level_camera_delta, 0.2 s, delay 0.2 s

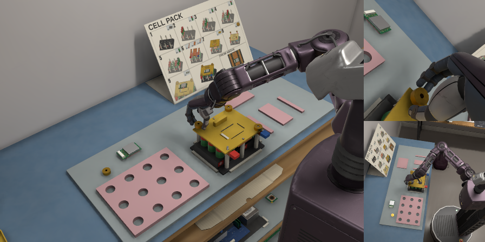R 17 738 857, 0 100 -1, -74 1 68, 27, tips 12 19 104, 20 59 105, 5 59 105, -8 36 47, -19 35 43. Base. Camera 1708, -3 65 76, 100 4 0

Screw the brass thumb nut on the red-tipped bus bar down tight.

R508500508500500500506t500498500i500503500m500503500r500497507l500498504 B500500500
